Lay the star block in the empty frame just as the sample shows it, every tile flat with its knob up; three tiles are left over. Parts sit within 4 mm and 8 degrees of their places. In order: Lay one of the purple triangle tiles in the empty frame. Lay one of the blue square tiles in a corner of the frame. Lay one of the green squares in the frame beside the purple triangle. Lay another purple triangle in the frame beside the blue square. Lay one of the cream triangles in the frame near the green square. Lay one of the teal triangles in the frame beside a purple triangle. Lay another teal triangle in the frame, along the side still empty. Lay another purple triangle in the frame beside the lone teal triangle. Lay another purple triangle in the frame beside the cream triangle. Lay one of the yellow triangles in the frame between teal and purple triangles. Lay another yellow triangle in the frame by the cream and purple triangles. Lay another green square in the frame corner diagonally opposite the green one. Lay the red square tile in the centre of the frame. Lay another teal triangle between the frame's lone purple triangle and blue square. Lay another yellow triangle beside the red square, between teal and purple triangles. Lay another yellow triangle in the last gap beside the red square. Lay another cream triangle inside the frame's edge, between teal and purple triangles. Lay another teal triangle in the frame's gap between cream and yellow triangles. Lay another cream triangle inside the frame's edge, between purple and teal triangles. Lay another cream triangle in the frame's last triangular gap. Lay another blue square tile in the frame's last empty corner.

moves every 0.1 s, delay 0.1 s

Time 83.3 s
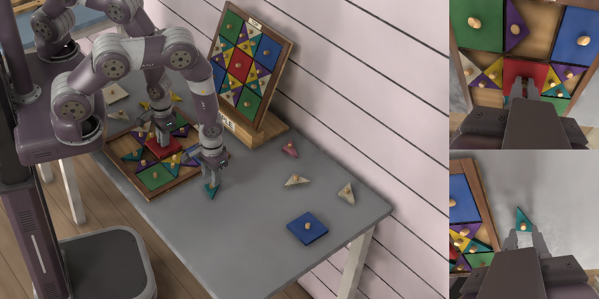C544 R490836568500600500569500427032e470712564 L452836610500600500557500418012e430713618

hold
hold
hold
R498502501 L499501500
R498506501 L499503500
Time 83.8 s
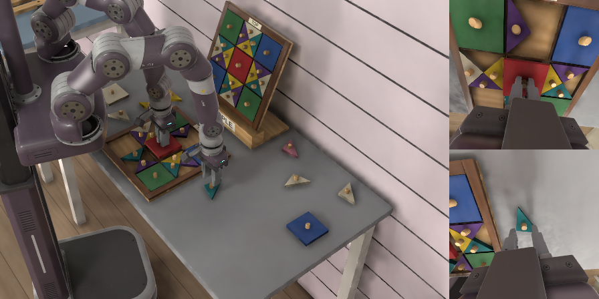C544 R490836568500600500569500427032e470712565 L452836610500600500557500418012e430713619

R499509501 L499504500
R499510501 L499505500
R499510501 L499506500
R499509500 L499506500
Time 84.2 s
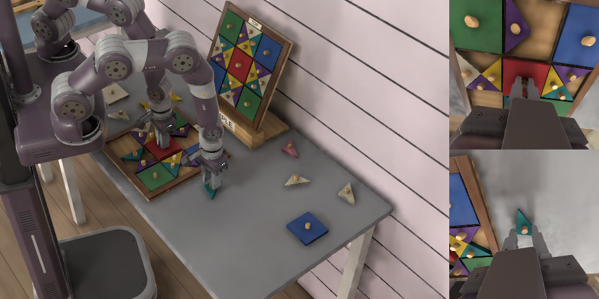C544 R490841568500600500569500427032e471715565 L452839610500600500557500418012e430715618

R499505500 L499505501
R498503500 L499503501
hold
hold
